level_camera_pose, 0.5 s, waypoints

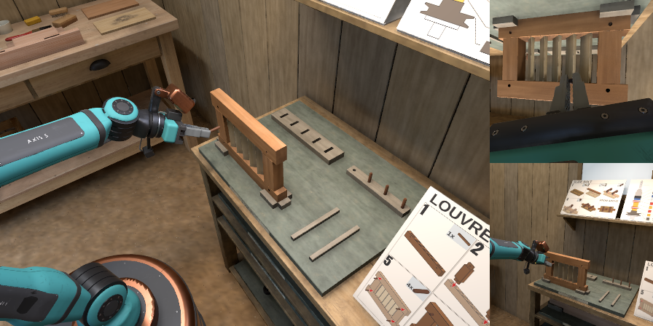R -163 592 736, 82 50 29, -44 23 87, 7. Base. Camera 771, -6 70 72, 100 9 0
R459648434582550529456523587007 B500500500

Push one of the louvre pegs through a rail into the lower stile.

R454677449569557544446500584000
